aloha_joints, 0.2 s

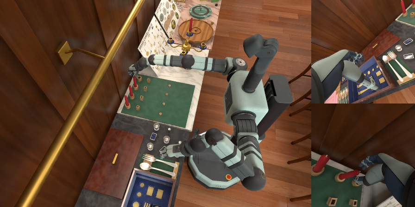R joints 102 -6 -36 33 -18 -37 54, 738 -275 159, 0 1 -100, 85 -52 -1, 30, tips 12 18 105, 20 60 106, 6 60 105, -9 34 55. L joints 170 70 47 115 84 -11 -50, 423 370 354, 0 0 -100, -100 -1 0, 81, tips 13 10 103, 18 -89 104, 3 -89 105, -11 -90 102. Torso joints 716. Base. Camera 445 746 1344, 8 -55 -83, -99 -11 -2
[2.975, 1.227, 0.827, 2.001, 1.459, -0.199, -0.875, 1.00, 0.013, 0.010, 0.103, 0.018, -0.089, 0.104, 0.003, -0.089, 0.105, -0.011, -0.090, 0.102, 1.773, -0.097, -0.634, 0.582, -0.320, -0.637, 0.950, 0.37, 0.012, 0.018, 0.105, 0.020, 0.060, 0.106, 0.006, 0.060, 0.105, -0.009, 0.034, 0.055, 0.716, 0.000, 0.000, 0.000]

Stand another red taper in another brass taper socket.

[2.976, 1.229, 0.827, 2.001, 1.460, -0.198, -0.876, 1.00, 0.013, 0.010, 0.103, 0.018, -0.089, 0.104, 0.003, -0.089, 0.105, -0.011, -0.090, 0.102, 1.730, -0.098, -0.632, 0.575, -0.294, -0.606, 0.949, 0.38, 0.013, 0.017, 0.105, 0.020, 0.061, 0.106, 0.006, 0.060, 0.105, -0.009, 0.034, 0.055, 0.716, 0.000, 0.000, 0.000]
